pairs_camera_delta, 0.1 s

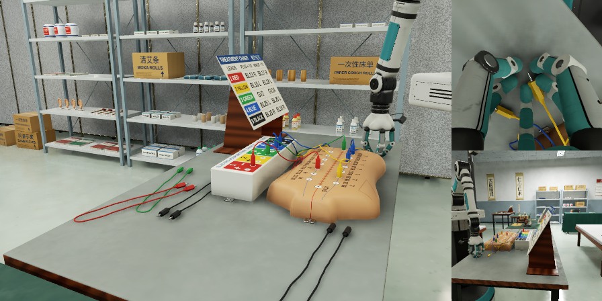R 555 7 1350, 1 96 27, -66 21 -72, 26, tips 0 -22 147, 19 -6 147, 13 15 146, -13 16 146, -20 -7 147. Base. Camera 395, -1 -96 -27

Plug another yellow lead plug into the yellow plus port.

position x=+0 y=+0 z=+0 grip=+16 thumb thumb_x=+0 thumb_y=-14 thumb_z=+0 index index_x=+0 index_y=+0 index_z=+0 middle middle_x=+4 middle_y=+6 middle_z=+0 ring ring_x=-4 ring_y=+6 ring_z=+0 little little_x=+0 little_y=+0 little_z=+0 | base forward=+0 left=+0 turn_left=+0.0
